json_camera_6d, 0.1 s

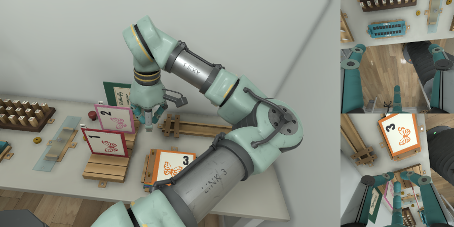R -60 24 543, -5 70 71, -82 37 -43, 18, tips 0 -17 146, 15 8 147, -15 8 147. L -621 -42 370, -6 70 71, 94 -19 27, 142, tips 0 82 147, 71 -41 147, -71 -41 147. Base. Camera 595, 5 -70 -71
{"right": {"position": [-0.060, 0.024, 0.543], "rotation": [0.568, 0.609, -0.554, -0.821, 0.374, -0.430], "gripper": 0.018, "thumb": [0.000, -0.017, 0.146], "index": [0.015, 0.008, 0.147], "middle": [-0.015, 0.008, 0.147]}, "left": {"position": [-0.621, -0.042, 0.370], "rotation": [-0.324, -0.685, 0.653, 0.944, -0.194, 0.266], "gripper": 0.142, "thumb": [0.000, 0.082, 0.147], "index": [0.071, -0.041, 0.147], "middle": [-0.071, -0.041, 0.147]}, "base": [0.000, 0.000, 0.000]}

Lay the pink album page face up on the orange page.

{"right": {"position": [-0.078, -0.001, 0.544], "rotation": [0.738, 0.509, -0.443, -0.673, 0.500, -0.545], "gripper": 0.018, "thumb": [0.000, -0.018, 0.147], "index": [0.015, 0.008, 0.147], "middle": [-0.015, 0.008, 0.147]}, "left": {"position": [-0.622, -0.042, 0.370], "rotation": [-0.325, -0.685, 0.652, 0.944, -0.195, 0.265], "gripper": 0.142, "thumb": [0.000, 0.082, 0.147], "index": [0.071, -0.041, 0.147], "middle": [-0.071, -0.041, 0.147]}, "base": [0.000, 0.000, 0.000]}
